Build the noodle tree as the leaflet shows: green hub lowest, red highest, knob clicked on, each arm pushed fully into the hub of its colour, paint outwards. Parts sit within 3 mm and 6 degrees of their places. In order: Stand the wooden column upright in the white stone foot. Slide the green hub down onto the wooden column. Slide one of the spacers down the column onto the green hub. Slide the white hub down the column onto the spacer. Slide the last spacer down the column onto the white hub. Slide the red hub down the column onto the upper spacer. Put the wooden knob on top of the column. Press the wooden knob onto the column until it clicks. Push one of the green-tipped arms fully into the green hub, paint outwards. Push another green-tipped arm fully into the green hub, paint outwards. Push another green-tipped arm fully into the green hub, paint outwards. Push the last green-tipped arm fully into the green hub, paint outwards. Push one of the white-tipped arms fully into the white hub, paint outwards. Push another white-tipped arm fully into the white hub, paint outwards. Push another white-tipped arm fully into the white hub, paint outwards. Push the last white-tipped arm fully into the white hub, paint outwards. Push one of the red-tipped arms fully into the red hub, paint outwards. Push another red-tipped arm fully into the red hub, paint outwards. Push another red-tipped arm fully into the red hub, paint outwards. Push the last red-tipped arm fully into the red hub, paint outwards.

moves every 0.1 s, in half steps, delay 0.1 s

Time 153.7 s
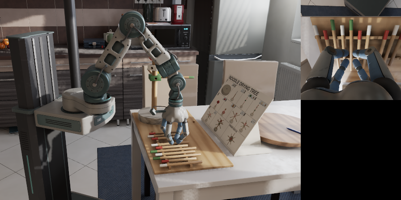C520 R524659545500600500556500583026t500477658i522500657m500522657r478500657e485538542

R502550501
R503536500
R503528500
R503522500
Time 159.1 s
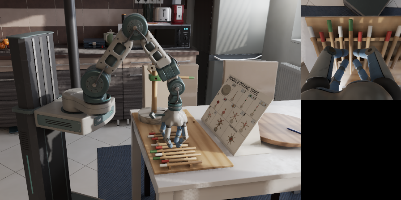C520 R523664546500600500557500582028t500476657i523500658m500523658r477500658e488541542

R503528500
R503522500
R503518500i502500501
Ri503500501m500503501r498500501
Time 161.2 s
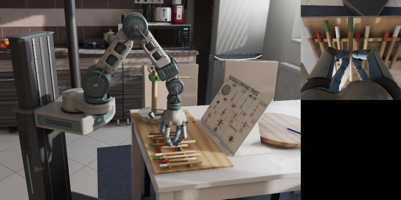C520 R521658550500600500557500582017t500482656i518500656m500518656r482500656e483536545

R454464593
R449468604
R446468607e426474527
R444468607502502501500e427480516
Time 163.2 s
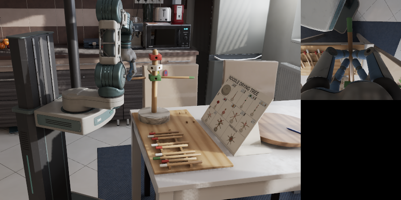C520 R467613636500600500556500583018t500481656i517500655m500519656r483500656e459526567

R519504501
hold
hold
R503502500
hold
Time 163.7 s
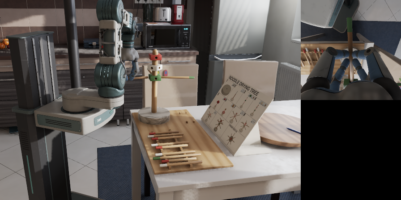C520 R469613636500600500556500583018t500481656i517500655m500519656r483500656e459526567

hold
R504502501500502500500
R509500501499506504500
R513500502499506504500
R515502503
R515502503i490501495m501486492r510501495
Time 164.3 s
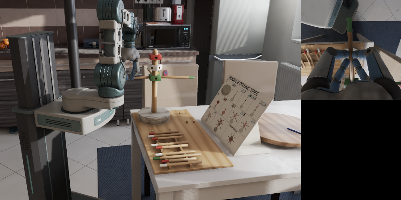C520 R470612636498600500559501581018t500481656i517500655m500519656r483500656e460526568

R513502502
R514502501
R516502502
R515502503
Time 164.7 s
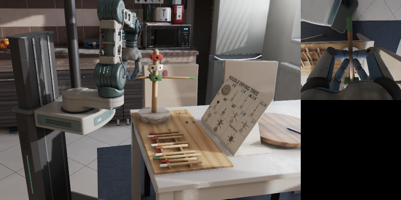C520 R473612637498600500559501581018t500481656i517500655m500518656r483500656e461526569

R513504502
R513502502
R515502503i490501496m501486493r510501496
R512502501
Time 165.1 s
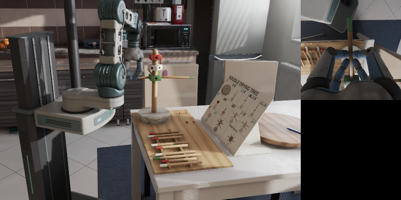C520 R475612637498600500559501581018t500481656i517500655m500518656r483500656e461526570

hold
Ri490501495m501486493r510501495
Ri490501495m501486493r510501495
Ri490501495m501486493r510501495
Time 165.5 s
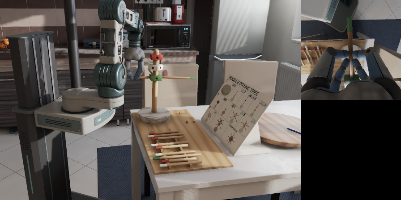C520 R476612637498600500559501581018t500481656i517500656m500518656r483500656e461526570

Ri490501495m501486493r510501495
Ri490501495m501486493r510501495
R503504500i490501495m501486493r510501495
Ri490501495m501486493r510501495
Ri490501495m502486493r510501495
Ri490501495m502486493r510501495
Ri490501495m502486493r510501495
Rt500506497i492501496m501489494r507501496
Rt500502499i497500499m500496498r502500499
Rt500499500i501500500m500501500r499500500
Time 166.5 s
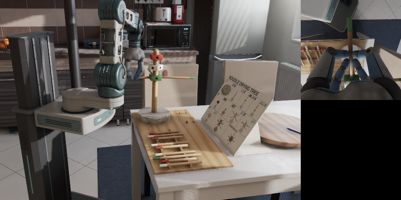C520 R476612637498600500559501581018t500481656i517500656m500519656r483500656e461526570

Rt500497500i503500500m500503500r497500500
Rt500496500i504500500m500504500r496500500
hold
Ri503500500r497500500
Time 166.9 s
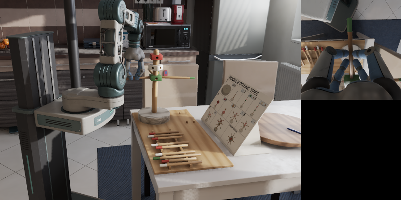C520 R476612637498600500559501581025t500478656i521500656m500522656r479500656e461526570

Rt500498501i503500501m500502501r497500501
R502502501t500498501i503500501m500502501r497500501
R502492501i503500501m500502501r497500501
R503478500501500498500
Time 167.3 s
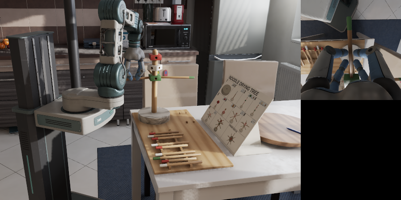C520 R476612637498600500559501581030t500475657i524500657m500524657r476500657e461526570

R505464494500496497500t500499500
R508458489500490497500m500501500
R518464476501476498500i501500500
R528474458500460500500
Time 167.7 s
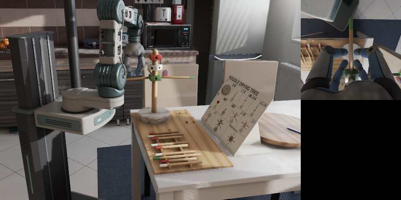C520 R477604636500600500554500584032t500474657i525500657m500525657r475500657e460526565

R539492437500448500500
R550510425500446500500
R559526416498456499500
R562538412497472500500
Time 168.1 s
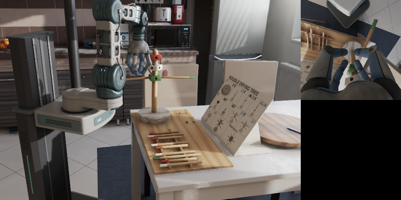C520 R485603622500600501521499598032t500474657i526500657m500526657r475500657e457525556

R563546410
R564552406
R561556403498508499500
R556556403498514499500
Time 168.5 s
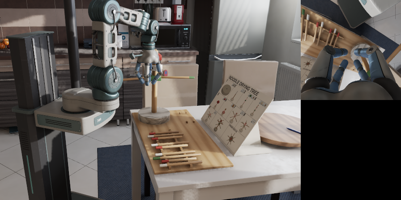C520 R498612603499600500513500599032t500474657i526500657m500526657r475500657e455525551

R553552400500518500500
R548550397500520500500
R544552393498520499500
R541552393498520499500
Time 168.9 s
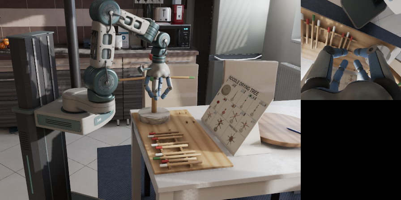C520 R508623581498600501526500597032t500474657i526500657m500526657r475500657e457526547

R541552393498520499500
R542554395498522499500
R542554395498522499500
R542554395500520497500
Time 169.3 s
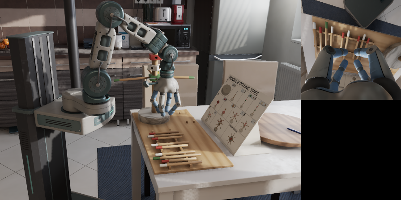C520 R516634558498600500540500592032t500474657i526500657m500526657r475500657e465529543

R542552395498520496500
R540554401498520499500e519520464
R535556419498516499500
R525558442500512497500
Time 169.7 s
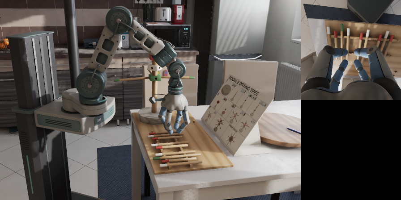C520 R524645537499600500553500585032t500474657i526500657m500526657r475500657e475535535

R515550469
R508538489
R506520499
R504508501
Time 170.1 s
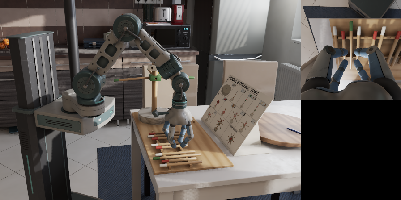C520 R526654531500600500556500583032t500474657i526500657m500526657r475500657e480539533

hold
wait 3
Rt500503498i495500498m500495498r505500498
Rt500502500i497500500m500498500r502500500
Rt500503499i495500498m500495498r505500498
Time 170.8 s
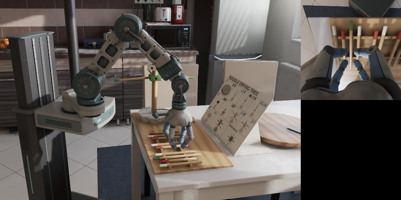C520 R526654531500600500556500583029t500476656i524500657m500524657r476500657e480539533

Rt500506498i492500497m500492497r508500497
Rt500499501i502500501m500502501r498500501
R503504500t500501500i498500500m500498500r502500500
R503514500t500497501i504500502m500504502r496500502
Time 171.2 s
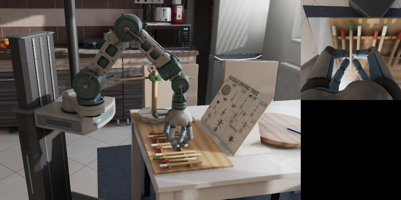C520 R526654531500600500556500583024t500478657i521500656m500521656r479500656e480539533

R504528501t500499501
R504546501
R504556501i502500501m500502501r498500501
R504550501
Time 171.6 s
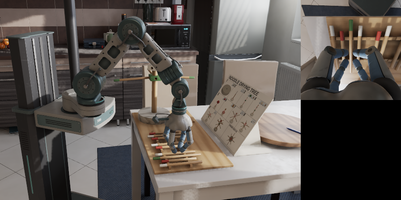C520 R526662531500600500556500583027t500477658i523500657m500523657r478500657e485543533

R506538499
R504528498
R503522500
R501518498
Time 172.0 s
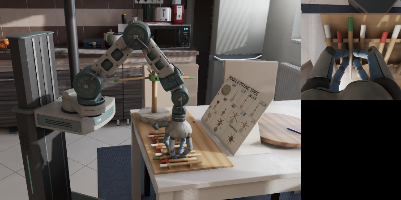C520 R526668532501600500556500583023t500479657i522500657m500522657r479500656e488546533

Rt500497501r497500501
Rt500496501
Ri503500501m500503501r496500501
Rt500502501i498500501m500498501r502500501
Rm500497501
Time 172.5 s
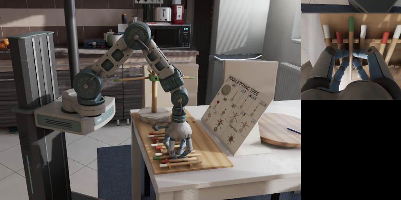C520 R526668532501600500556499583023t500479656i521500656m500521657r479500656e488546533

Rt500503501i497500501
Rt500501499i499500499m500499499r501500499
Rt500504497i493500496m500493496r507500496
Rt500508495i487500493m500487493r512500493
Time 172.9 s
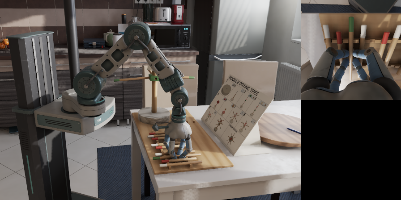C520 R526669531501600500556500583019t500481657i520500657m500520657r481500657e488546533

Ri486500493m500486493r513500494
hold
R504502498m500488494
R504494498
R503480500
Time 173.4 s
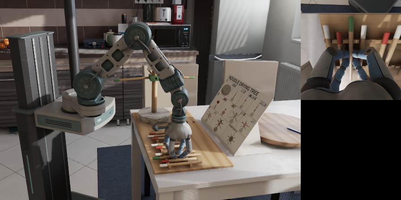C520 R526668531500600500556500583017t500482656i518500656m500518656r482500656e488546533

R501460506499496502500
R499444514499490502500
R496438539500474500500
R488438563500458500500
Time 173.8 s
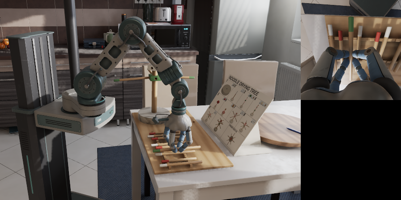C520 R525657535501600500548500588017t500482656i518500656m500518656r482500656e481539535

R485436585499444502500
R484434600500434503500
R482432606500430503500
R481430607502430501500
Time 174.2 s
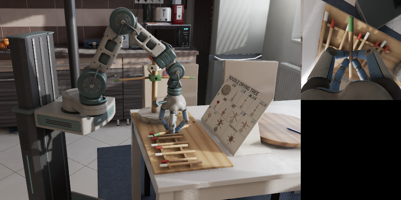C520 R521642555500600500505500600017t500482656i518500656m500518656r482500656e471532544

R480430609502428501500
R480432609500428503500
R480434609499428502500
R481434610500430500500
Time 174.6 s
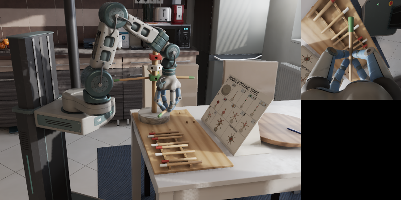C520 R516627578501600500454501589017t500482656i518500656m500518656r482500656e463528549

R481436607502434501500
R483440601500438503500
R485456591500454503500
R488476578502472501500
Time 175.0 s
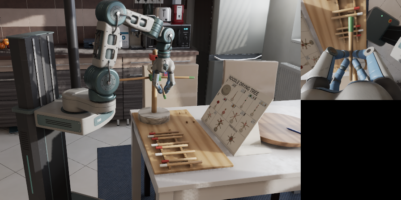C520 R512614599500600500421500561017t500482656i518500656m500518656r482500656e462527555

R491492556500486500500
R497500535
R500502517
R504502505502502501500
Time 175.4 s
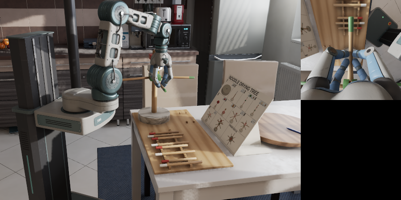C520 R510613608500600499417501556017t500482656i518500656m500518656r482500656e464527559

hold
hold
R503504500
hold
hold
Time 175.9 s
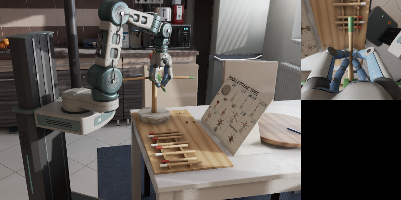C520 R510613608500600500418500557017t500482656i518500656m500518656r482500656e464527559

hold
R503502502
R502500507500498500500
R502500511
R501502513
R502502511
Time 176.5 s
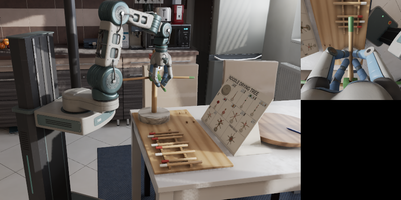C520 R510612609500600500417500556017t500482656i518500656m500518656r482500656e464527560

R502502511
R502502511
R501502513
R501502513
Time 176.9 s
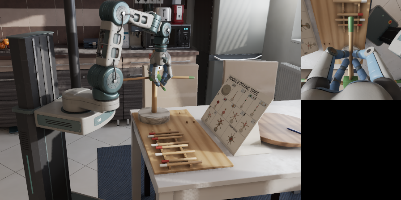C520 R509612612500600500417500556017t500482656i518500656m500518656r482500656e465527561

R500504510
R500504510
R501502513
R502502511
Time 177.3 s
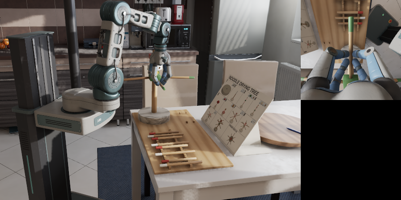C520 R509612614500600500417500556017t500482656i518500656m500518656r482500656e465528563

hold
hold
Rt500505498i490499495m500490495r510499495
Rt500502499i496500498m500496498r504500498
Rt500499500i501500500m500501500r499500500
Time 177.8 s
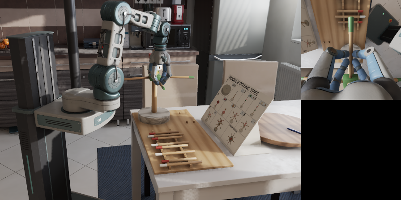C520 R509612615500600500417500556019t500481656i519500656m500519656r481500656e466528563

Rt500497500i503500500m500503500r497500500
Rt500496500i504500500m500504500r496500500
hold
hold
Rt500498501i502500501m500502501r498500501
